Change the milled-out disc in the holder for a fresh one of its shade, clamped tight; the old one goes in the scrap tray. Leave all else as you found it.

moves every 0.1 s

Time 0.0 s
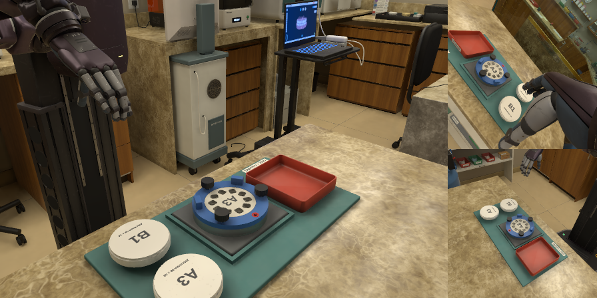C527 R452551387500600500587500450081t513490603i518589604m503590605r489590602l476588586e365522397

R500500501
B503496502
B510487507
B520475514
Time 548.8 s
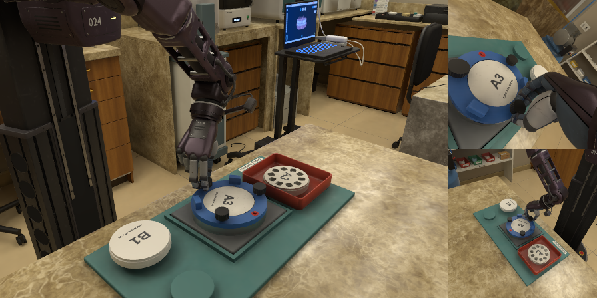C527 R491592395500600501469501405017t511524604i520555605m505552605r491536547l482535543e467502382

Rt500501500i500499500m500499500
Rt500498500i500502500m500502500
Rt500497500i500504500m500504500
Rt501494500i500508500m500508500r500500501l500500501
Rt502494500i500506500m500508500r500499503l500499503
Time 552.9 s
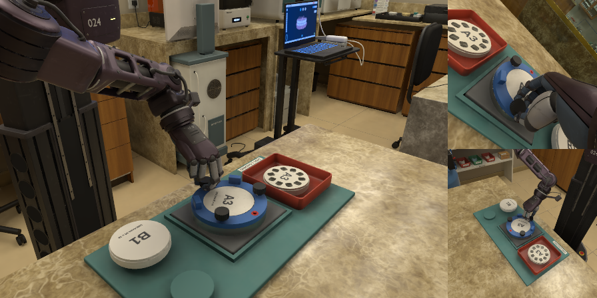C527 R491593395499600502570502428012t508528603i522554605m502550603r492534549l482533544e438519361

R502498501499524500500t512534481i495479491m500488494l500501499e542468517
R502498499t513533482i497477490m503489495
Rt511535480r499501499l500501499
Rt510535481
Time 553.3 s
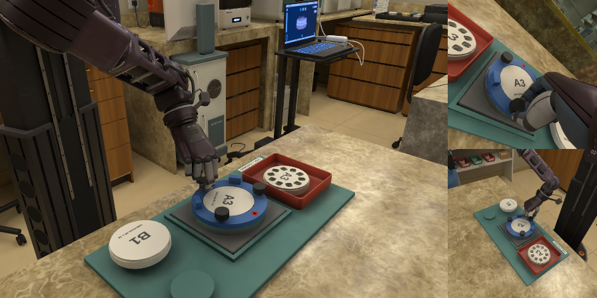C527 R491592395499600501558501419013t514526604i513555605m504548603r492535548l482534543e448511365

Rt507537479i503477491m500490495
R505499502500509500500t506540475i504475489m500490494r500501499l500501500e515487508
R505499502500526500500e535475523
R505499502500538500500t509536479m501495498e541474532
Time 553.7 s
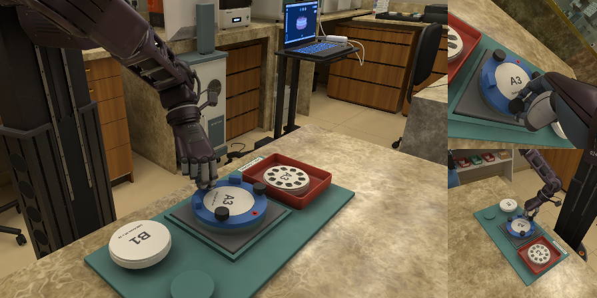C527 R491593395499600501538502407009t508528603i519555605m504545601r491536547l482535543e455507370

R505498501500543500500t511533482i497476490m501498500e533480531
R505498500500544500500t511531483i497477490e525488526
R506499500500544500500t511530485i499479491m500498500e519494521
R506498500500534499500t513527487i499481492m500499500e512497514
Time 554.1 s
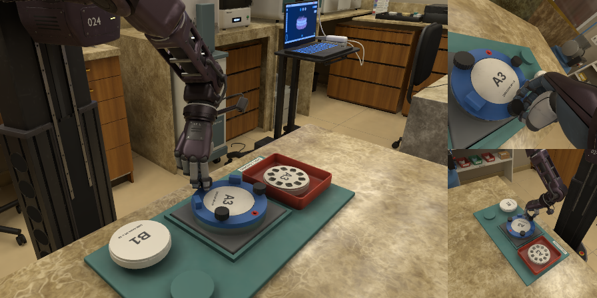C527 R490593395499600501477501403003t503533601i522551605m505545603r491536547l482535543e466502381

R506497501500517499500t511520492i495489496m500497498e507496506
Rt511515495i496490497m500498498
Rt511512496i495492497m500499498
Rt511511496m500499499
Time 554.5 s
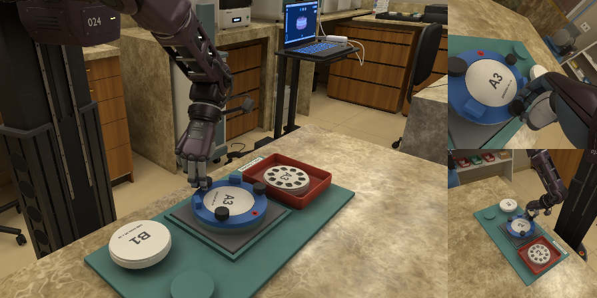C527 R491592395500600501469501405004t502533601i521552605m505547602r491536547l482535543e467502382

R505498499500498500500t511510496i498492497m500500499
R505498499500485500500t511504499i499496498m500503501r500500501l500500501e501490502
R505498500500471500500t511493502i499504500m501510502r500499503l501498503e500485501
R505498500501463500500t510486503i500509500m501514503r500498507l501498504e497485497
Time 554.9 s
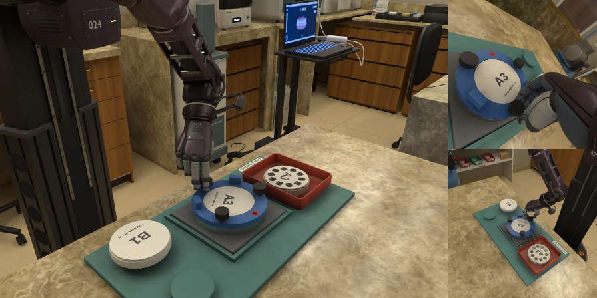C527 R491592395499600501496501400014t504527602i520555605m505553603r491535549l482534545e468499383

R505498500501463500500t510485503i500509501m500513503r500499504l501498506e493490492
R502499500500476500500t509489501m500507501e493497491
R500500501r500500502
Rt500499500
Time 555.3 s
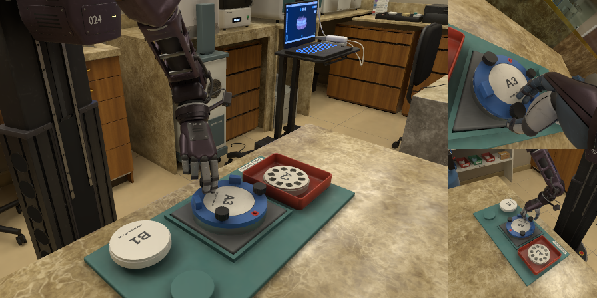C527 R492592395499600501524501403036t515514604i520563606m505562605r492534553l482533550e465496380

R499500502t498502500
Rr500500501
R499499501500488500500r500500501e490504488
R499500501500467500500e475512473
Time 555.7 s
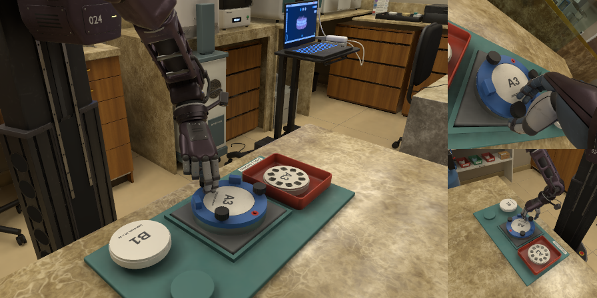C527 R492592395499600501536502407034t513516604i520563606m505562605r492534555l482533550e464497379

R499500501500452500500
R499499501501446500500
R500499502500445500500
R500499502500445500500
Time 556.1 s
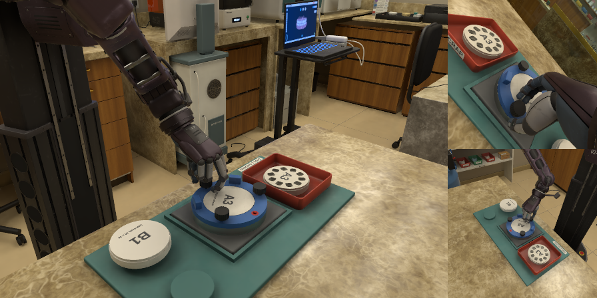C527 R492592395498600500591502458034t512516604i520563606m505562605r492534555l482533550e452497367

R499499500500457499500
R499499499500478499500
hold
hold
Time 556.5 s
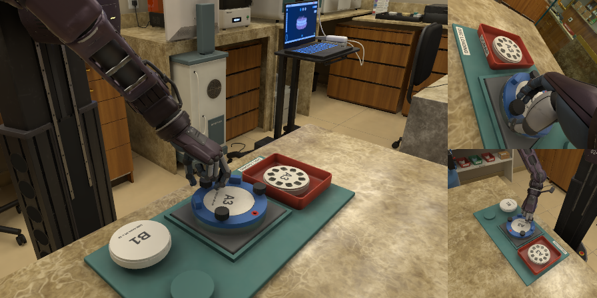C527 R492592395498600500599501486034t512516604i520563606m505562605r492534555l482533550e443497362

hold
hold
hold
Rt500511500i500487499m500489500e495504497
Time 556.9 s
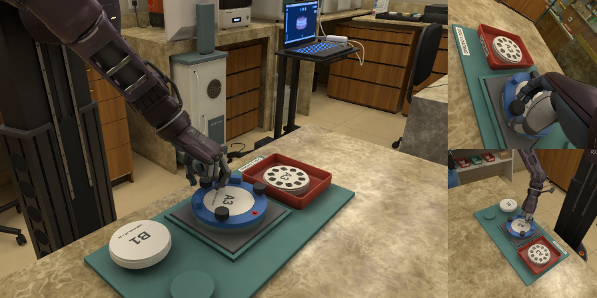C527 R492592395498600500599502486033t512516604i520562606m505562605r492534555l482533550e443497362

R500499502
R500499502t500511500i500493500m500489500
Rt500498500i499500500
Rt502520493i498489496m499492496l500500499
Rt505535483i497480492m499485491r500500498l500500498
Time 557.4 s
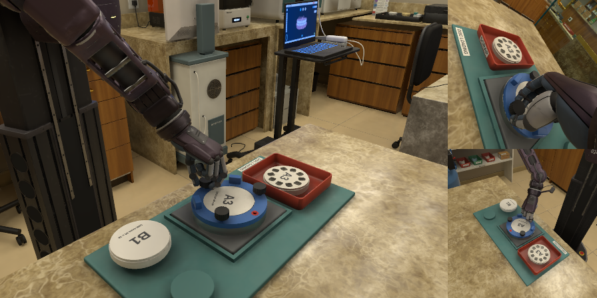C527 R492592395498600500599502486018t512523605i520555606m505552606r492534555l482533550e442498361

Rt506538480i497478491m499483490
Rt506538480i496478491r500500498l501500498
R500499502500509500500i496477491r500500498l501501498e495511497
R501499502500526500500i498476490r500500498e494527498
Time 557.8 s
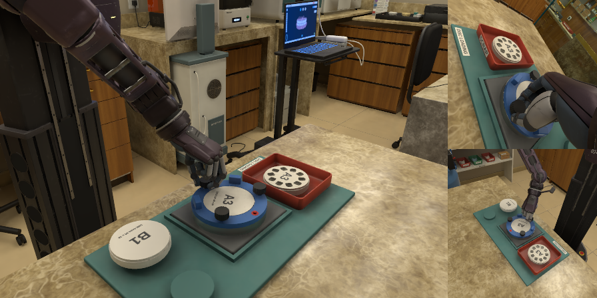C527 R492592395498600500598502481015t512525604i514555605m504550604r492534552l483533547e441500361

R500499501500540500500t506538478i502475489m501484492r500500498l500500498
R500499501500544500500t506541475i501473488m501483491r500500498l500500498
R501499501499535500500t506542473i499472487m502484491r500500498
R502499501499518500500t506541474m503489493r500500498l500500498
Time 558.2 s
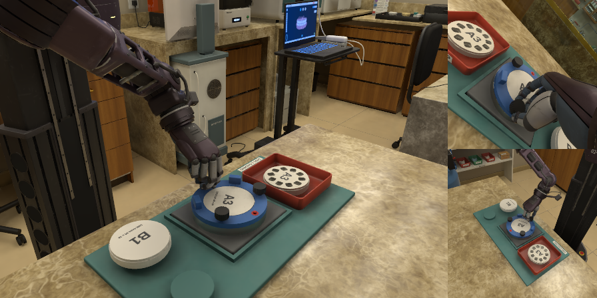C527 R491592395498600501574502433012t511526604i520555606m502546603r492534550l482534545e444510363

Rt506538478i496474488m503490494r500501498
Rt506534482i496478491m501491495l500501499
Rt507528487i495482493m498491496r500501498l500501499
R502499504500503500500t511521492i493487495m498494497
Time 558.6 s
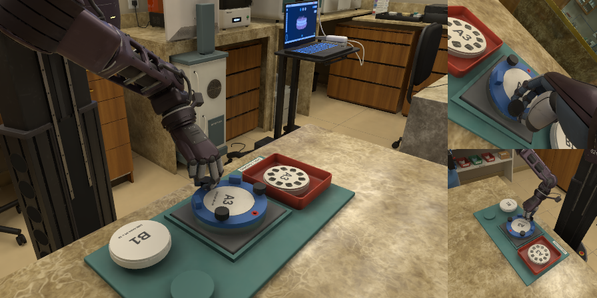C527 R491592394498600500570502429005t503531601i527550605m506547603r492535548l482534543e445511364

R501498504501521500500t510511497i492494498m499496498r500501499l500501499e520493512
R501498504501537500500t510508499i495494498m500498499e540480526
R502498503499529500500t509507498m500499499e534481524
Rt508510497i497491497m500498499
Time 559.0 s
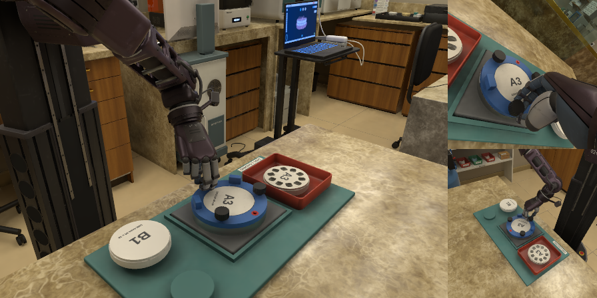C527 R491592395499600501541502409010t504528603i521553606m505549604r492536547l482535543e456506371

Rt509516494i498489496m500495498
Rt509524490i497485494m500491496
Rt511531484i496481492m499488493
R503498503500490500500t505516494i498491497m500494497
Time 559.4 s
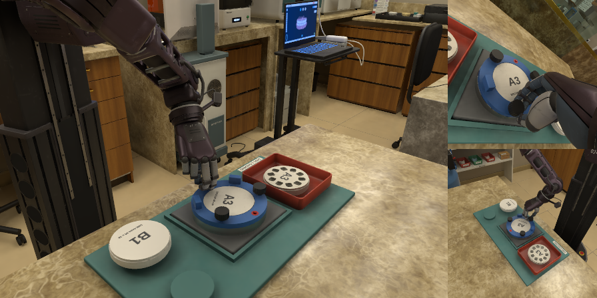C527 R491592395499600501539501408008t504529602i520553605m504547603r492536547l482535542e457505371

R503498503500472500500t501499500i501500500m500501500e491490492
R503498503501458500500t502496501i501502500m502504501e478491483
R502498504501452500500t502495500i500505500m501505500
R501499504500451500500t504489501i500510500m501511501r500500501l500500501
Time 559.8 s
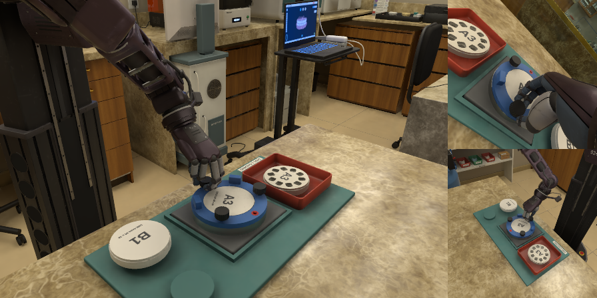C527 R492592395498600501579502438016t503525602i521556605m505552604r492536547l482535542e450502366

R500499504500451500500t508489502i499508500m500513501r500497503l501497503
R499499502500462499500t509490502i499505500m500511501r500498505l500499504
R499499500500481499500t505497501i499501500m500504501r500499503l500499505
Rt502500500r500500502l500500504
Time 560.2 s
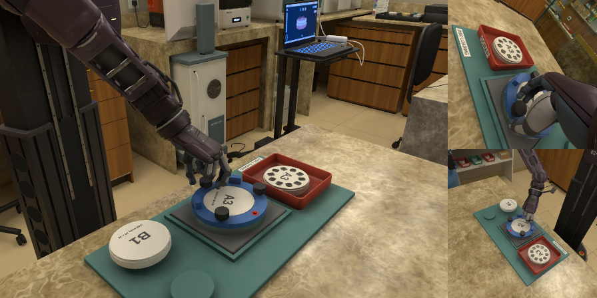C527 R492592396499600500599501486037t512514604i520563606m505564605r492534551l482534546e442499361

Ri500499500m500498500r500500502l501499503
hold
Rt501506500i500494500m500494500r500500503l500500501
R500499501t501512500i500487500m500488500l500500501
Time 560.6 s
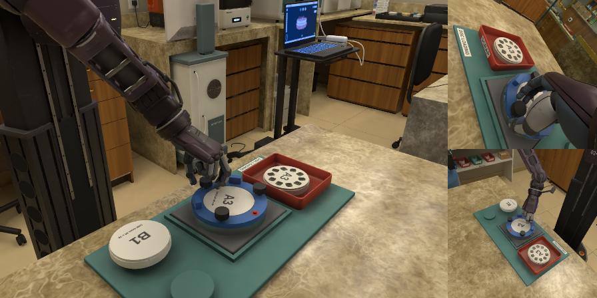C527 R492592395499600500599501486033t512516604i520561606m505562605r492534553l482533549e442499361

R501499501m500488500e496504498
Rt500509500i500493499m500494499e497503498
R500500501500503500500t501509498i499494498m500496498
R501501502500517500500t504530487i497484494m499486493r500500498l500500498e498516499
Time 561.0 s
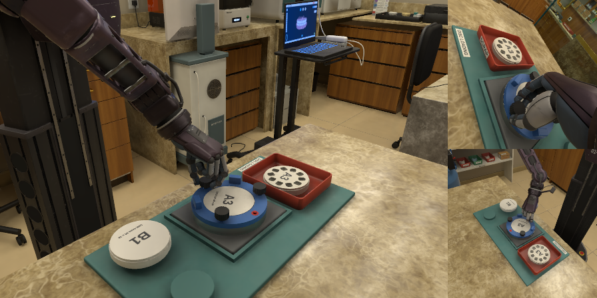C527 R492592395499600500599501484019t513522605i521553606m505554606r492534555l482533550e441500361

R501500501500534500500t507545471i495475488m499478487e499528500
R500499500500543500500t509549465i495474486m499476485r500500497l501500498
R501499500500542500500t509549464i494472485m499475484l501501498
R501499501499527500500t509547466i494473486m500475485r500500498
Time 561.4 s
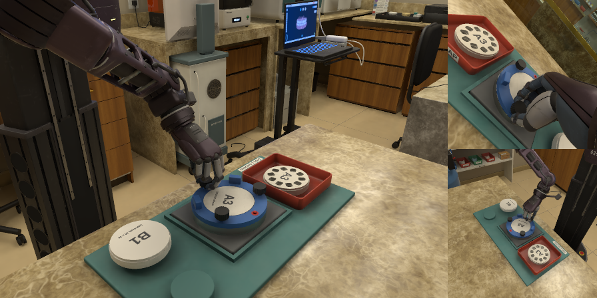C527 R492592395498600501577502436015t511524604i521551605m504552605r492534552l483533548e444510363

Rt509545471i494475488m499477487r500500498l500500498
R501499500500502500500t508540476i495478490m499479489r500500498l500500498
Rt507535482i496481492m500482491r500500498
Rt506530487i496484494m499485494r500500498l500500498
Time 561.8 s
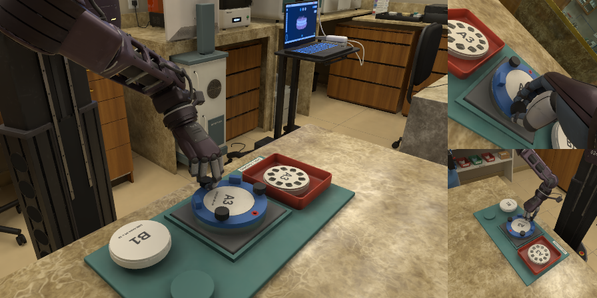C527 R492592395498600501571502429015t512524604i522551605m504552605r492534550l482533545e445511364

R501500501500511500500t505524491i496488496m501489496e509500506
R502500501500532500500t504520493i494489496m504494498r499501498l500501498e534483521
R503500501500535500500t503517494i495489496m502495497e541477528
R503499501499521500500t503517495m501495498
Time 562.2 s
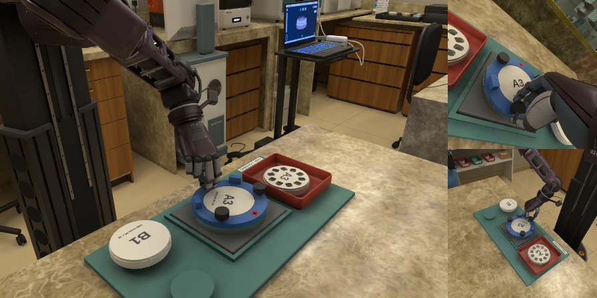C527 R492592395499600501544502410016t512523604i522552606m504551605r492534548l482534543e455506370

Rt505522493i496488496m501492497r500501499l500501499
Rt507530487i496483493m500487494
Rt508537482i495480491m500484492r500502500
R502500501500504500500t507536482e505496504
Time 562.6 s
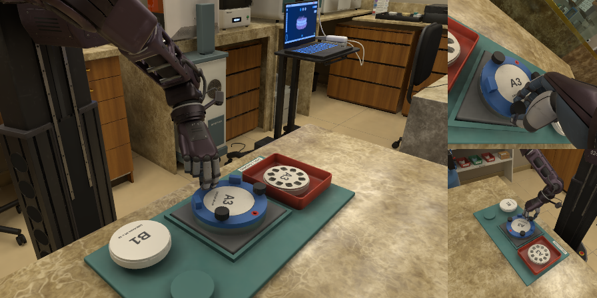C527 R492592395499600501539502408015t512523604i521552606m503550605r492535547l482535543e457506371

R502500500500521500500t507537481i496479490e517489516
R502499500500537500500t506538480i499477490e525487524
R503499501499530500500t505539479
Rt505537481m502488494
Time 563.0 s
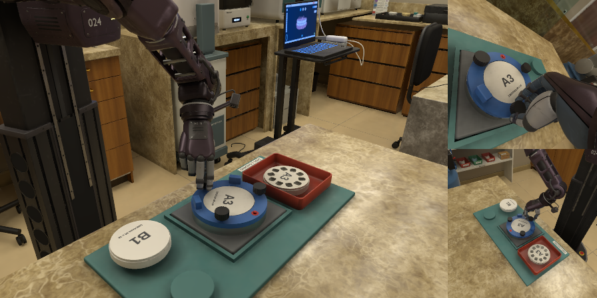C527 R492592395499600501504501400015t512524604i519553606m503550605r492536547l482535543e464502378

Rt505535483i497478491
R503499500500500499500t505533484i497479491m501488494
Rt505530486i495482492m500489495
Rt507526490i492486494m499490496
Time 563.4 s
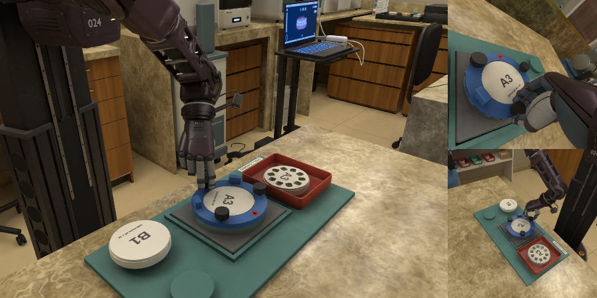C527 R492592395499600501502501400015t509523604i521551606m505551605r492536547l482535543e464503378

R502499500500504500500t509522492i496487495m500492497e503497503
R502499500500511500500e506497506
R502500501500513499500t509524491e506498506
R503500501500508499500t509528489i497485494m500490496
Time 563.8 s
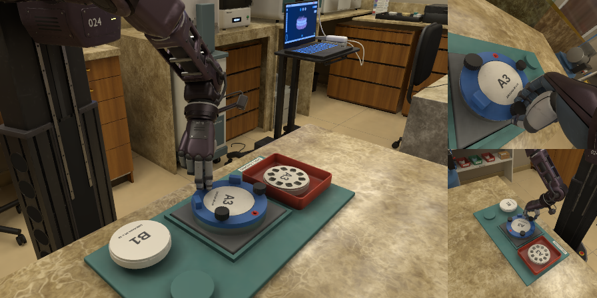C527 R492592395499600501490501401016t510523604i520552606m505551605r492536547l482535543e466502380

R503499500t509533485i497482492m500488494
Rt510536483i497480491m500486493
Rt510537482i496479491
R503499500500501500500i493480491
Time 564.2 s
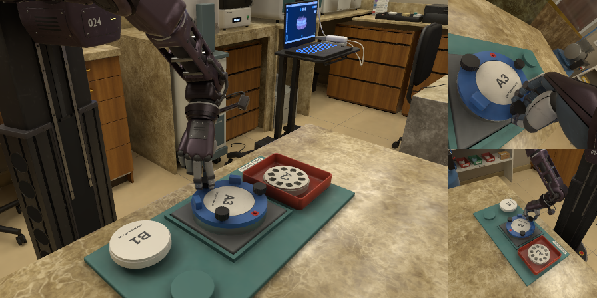C527 R492592395499600501487501401013t510524604i526548605m505551605r492536547l482535543e466502380

R504499500500507500500t510534484e503498503
R503499500500513499500t511531486i491484492m500488495e505498505
R503499500500511499500t511528488i492485493m500490496
Rt511527489i495485494m500491496
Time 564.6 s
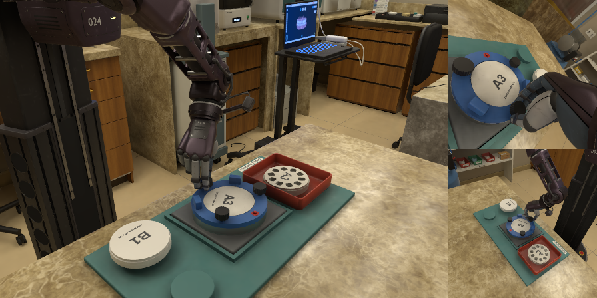C527 R492592395500600502475501403017t513523605i516553606m505550605r492536547l482535543e467501382

Rt508531486i501483494m500491496
Rt507533484i499481492m500490495
Rt506533485
R505500499500490499500t503517495i500490497m500495498
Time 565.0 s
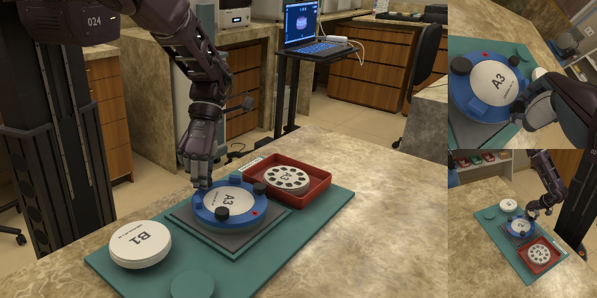C527 R491592395499600502474501403016t514523604i517554606m505550605r492536547l482535543e467502382

R505500499500472499500t500499500i501499500m500499500e501486502
R505500500500459500500t500498500i501502500m500502500e500482501
R504500501500454500500t501496500i500504500m500505500e491490490
R503500502500452500500t501492500i500511500m500512500r500500501l500500501e479502476
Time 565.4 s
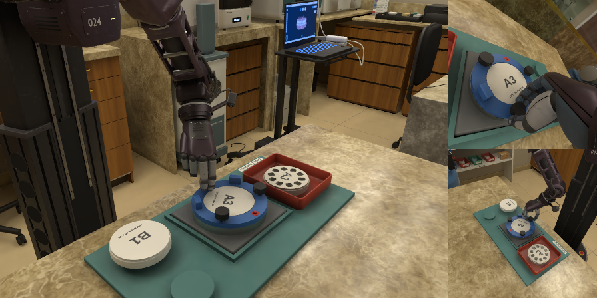C527 R492592395499600501524501403023t514519605i518555606m505553605r492536547l482535543e466497380

R500500502500452500500i501509499m501512499r500498505l500498504e468511466
R498499502500453500500t499497500i501505500m501508500r500499503l500499503e460513462
R498499502500454500500t499501499m500502500r500498505l501498505e455514463
R498499502500454499500t499502500i501499500r500499504
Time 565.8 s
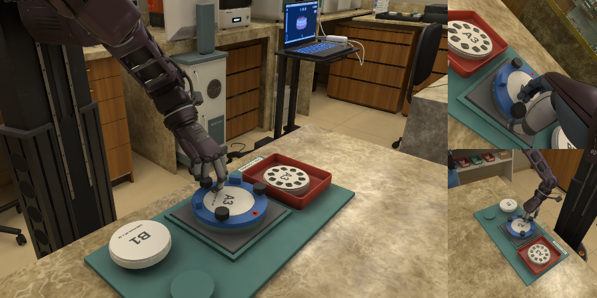C527 R493592395498600500580502440037t514514605i519564606m505564605r492535551l482534546e451502366

R499499502501453499500t499502500l501499503
R499499502500463500500m500499500
R499499501500481500500r500500501l500500501
Rr500500501
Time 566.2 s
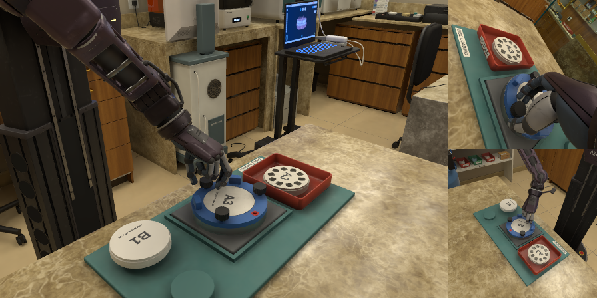C527 R492592396498600499599501486034t513516605i520562605m505563605r492534555l482533549e442499361

hold
hold
hold
Rt500506500i500494500m500495500
R500500501t500505500i500496500m500497500
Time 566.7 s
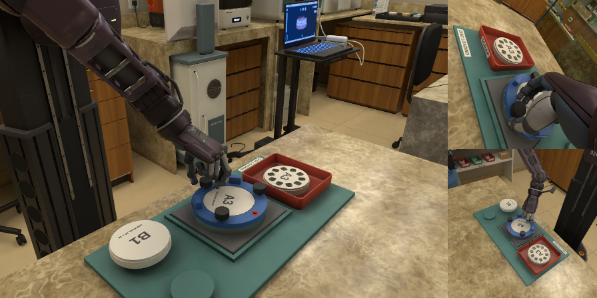C527 R492592395498600500599502486029t513518605i520560606m505560605r492534555l482533550e441499361

Rt502523493i499488497m500490497r500500499l500500499e496505498
R500500501t500505500i500494500m500496500r500500501l500500501
Rt500498500m500497501
Rt500510497i500496499m500497499r500499500l501500500
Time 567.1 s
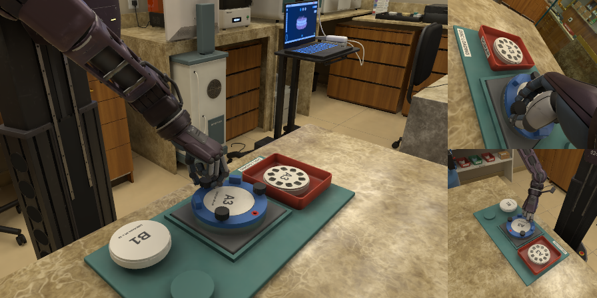C527 R492592395499600500599501486021t513521604i520554606m505556605r492534556l482532550e440500360

Rt503532486i498486494m500487494r500500497l501500498
Rt507546470i497478489m499479488
Rt508547467i497477488m499479488l501500498
Rt508547467i497474488m499477488r500500498l500500498
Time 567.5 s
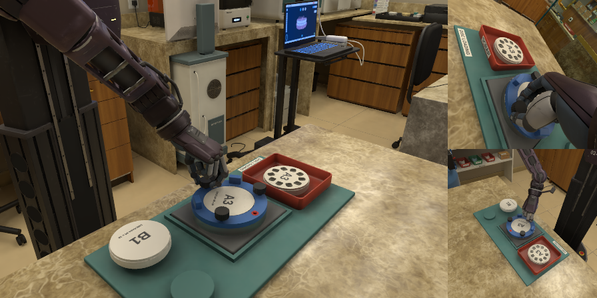C527 R492592396498600500599502486016t514525604i517554604m504553603r492534553l483533548e440501360

Rt507546467i499473487r500500498
Rt506545469i498474488m500479489r500500498l500500498
R502500501500504500500t504542474i497478490m501482491r500500498l501500498
R502500501500521500500t502537480i497481492m501486493r500500498
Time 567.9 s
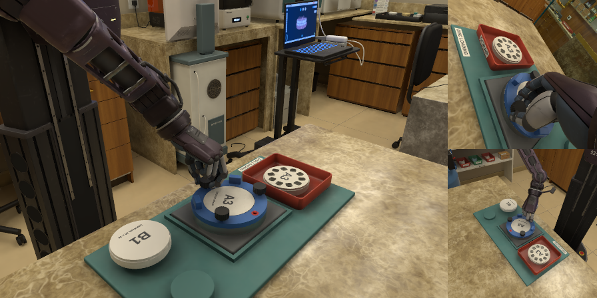C527 R492592395498600500598502480015t514525604i521553605m504552604r492534551l483533545e440501360

R502500501500537500500t501531485i497485494m500489495r500500498l500501498e498533500
R502500501499529500500t501526489i497488496m501492497r500500498
R501500500500512500500t502523491i500490496m500493497r500501498
R501500500500503500500t502521492i499490497l500501499
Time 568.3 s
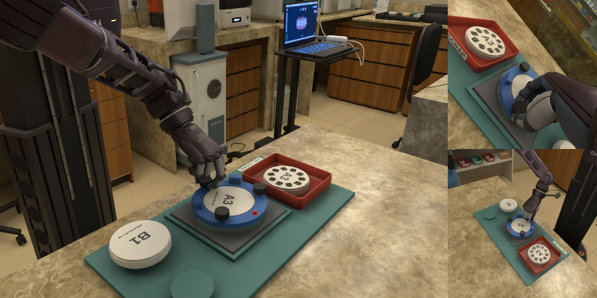C527 R492592396498600501587502450017t512524604i520553605m505554604r492534548l482534544e441509361

Ri499491497m500493497
Rt503526490i498489496m500491497r499501499
R501500500499504500500t505532485i497485494m500488495l500501499
R502500500499510500500t505534483i497484493m500487494
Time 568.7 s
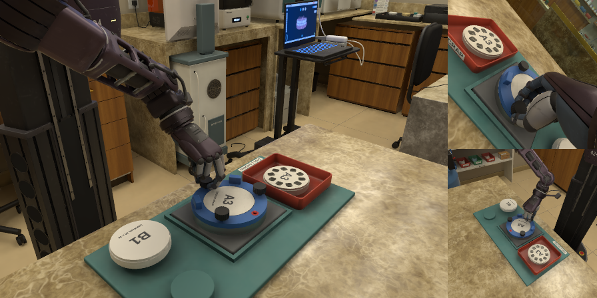C527 R492592396498600500584502446017t512525604i520553605m505554604r491535547l482535543e441510361

R502500500500511500500t506536482i497482493m500485494r500501499
hold
R501500500500502499500m499485494
Rt506535483i497484494m498486494
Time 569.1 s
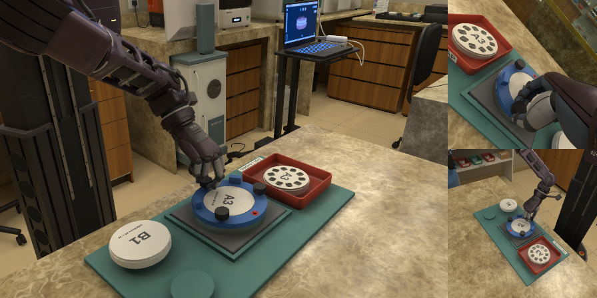C527 R492592396499600501580501440016t511524604i520552605m506553604r492536547l482535542e442511362

Rt506532486i497486495m499488495
R501500500500501500500t505527489i498487496m500490497
R501500500500507500500t505526490i498488496m500491497
R501500500500512500500t505524491i498489496m500492497
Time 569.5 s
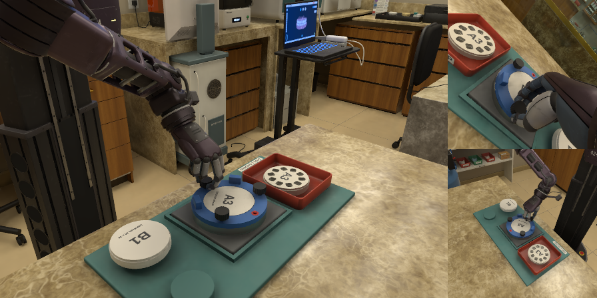C527 R492592396499600501576501435017t512524604i520553605m505553605r492536547l482535542e443512362

R502500500499510500500t504522492i498490496m500493497
Rt504520494i498491497m500494498
R501500500500501500500m500495498
Rt505524492i498490497m500494498
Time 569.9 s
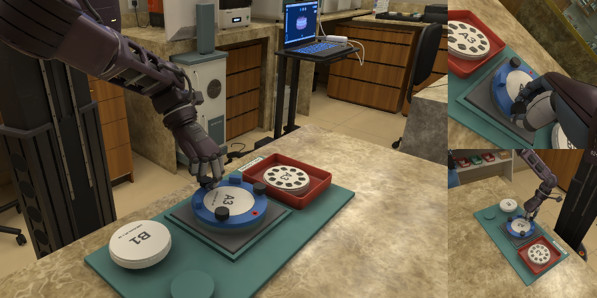C527 R492592395499600501572501430017t512523605i520553605m505553605r492536547l482535542e444513363

Rt505524491
R501500500500507500500
R501501501500520500500e521493512
R502501501500530500500t504525491i498489496m500493498e538478524
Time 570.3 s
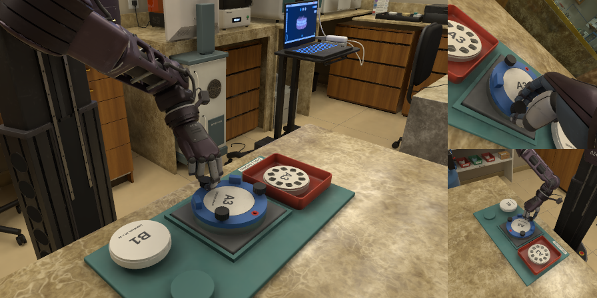C527 R492592395499600502558502419017t513524604i520553605m505553605r492536547l482535542e447512365

R502500500499534500500i498488495m500492497e541472528
R502500499499527500500t504525490e530481523
R502500499499514500500t505524491i498489496
hold
